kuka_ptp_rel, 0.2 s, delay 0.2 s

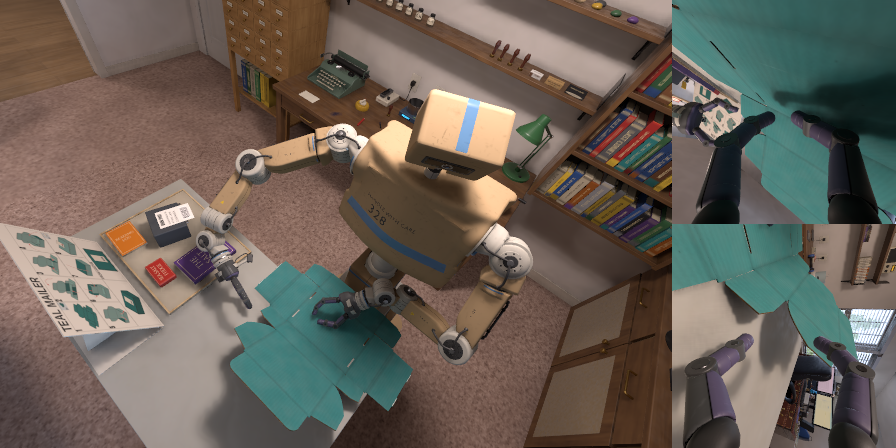R joints 63 44 -93 58 -18 55 51, 482 -210 985, 17 92 -34, 16 32 93, 71, tips 0 -44 146, 0 43 146. L joints 33 16 -103 107 46 -54 -22, 339 -35 923, 67 -49 -55, 17 83 -53, 18, tips 0 16 145, 0 -18 147. Torso joints 613. Base. Camera 677 128 1932, -53 -30 -79, -64 75 15

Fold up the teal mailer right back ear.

R: PTP_REL {A1 -2.83, A2 -0.08, A3 2.02, A4 2.30, A5 -0.11, A6 -3.17, A7 2.15}
R: GRIP(71.4)
L: GRIP(45.1)
